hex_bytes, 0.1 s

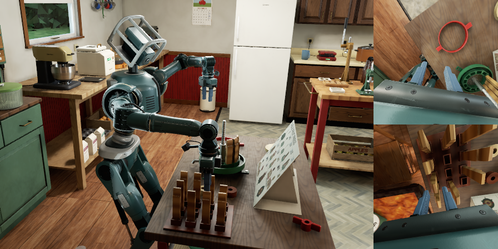R 87 613 1075, 2 100 0, 18 0 98, 32. L 128 517 1894, 1 100 0, 59 -1 -81, 44. Base. Camera 799, 1 34 94, 100 -2 0

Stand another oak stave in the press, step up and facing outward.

7FD7FB7FC800800800B578008008008008008009A1800800800
